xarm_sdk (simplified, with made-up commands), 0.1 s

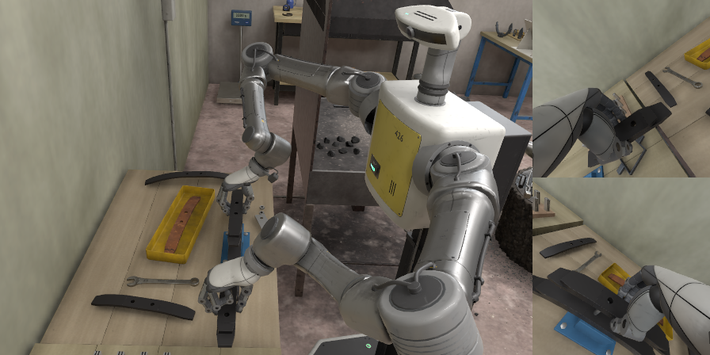R 467 -229 160, 0 0 -100, 98 -17 0, 31, tips 15 26 134, 25 73 135, 7 73 135, -11 73 131. L 545 193 213, 0 0 -100, -98 18 0, 31, tips 14 -25 134, 26 -72 135, 6 -72 135, -11 -46 60. Base. Camera 624 850 939, -19 -83 -52, -98 19 5
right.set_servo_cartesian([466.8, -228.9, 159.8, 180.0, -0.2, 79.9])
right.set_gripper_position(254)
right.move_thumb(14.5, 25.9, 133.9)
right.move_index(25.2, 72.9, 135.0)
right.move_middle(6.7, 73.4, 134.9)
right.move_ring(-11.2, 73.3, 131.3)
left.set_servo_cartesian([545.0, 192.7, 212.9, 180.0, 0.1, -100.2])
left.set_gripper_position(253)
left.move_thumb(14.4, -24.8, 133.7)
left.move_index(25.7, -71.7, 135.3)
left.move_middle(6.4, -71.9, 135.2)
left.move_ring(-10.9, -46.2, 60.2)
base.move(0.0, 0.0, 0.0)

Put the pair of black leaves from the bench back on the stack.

right.set_servo_cartesian([465.7, -229.1, 155.2, 180.0, -0.1, 79.9])
right.set_gripper_position(135)
right.move_thumb(18.5, 68.9, 115.9)
right.move_index(22.6, 49.1, 125.8)
right.move_middle(6.2, 60.5, 130.0)
right.move_ring(-11.1, 66.4, 129.4)
left.set_servo_cartesian([544.4, 192.8, 215.2, 180.0, 0.1, -100.2])
left.set_gripper_position(130)
left.move_thumb(7.4, -67.8, 115.7)
left.move_index(22.9, -51.2, 128.2)
left.move_middle(6.2, -51.6, 125.8)
left.move_ring(-10.9, -46.5, 60.9)
base.move(0.0, -0.1, 0.0)
